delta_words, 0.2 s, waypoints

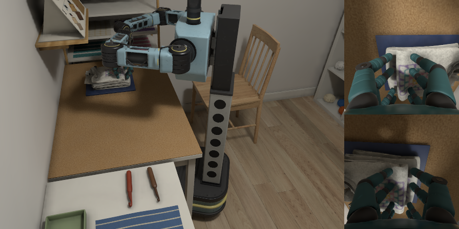R -297 780 1502, -13 99 -4, 96 13 26, 34, tips 18 -25 131, 19 25 131, -19 25 131, -19 -25 131. L -273 780 1397, -14 99 -2, -97 -14 -21, 34, tips 18 25 131, 19 -25 131, -19 -25 131, -19 25 131. Base. Camera 1640, 0 60 80, 100 0 0

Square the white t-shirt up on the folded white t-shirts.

R left 1 down 2 close 1t500500500i500500500m500501500r500500500 L down 2 close 1t501500500i500500500m500500500r500500500
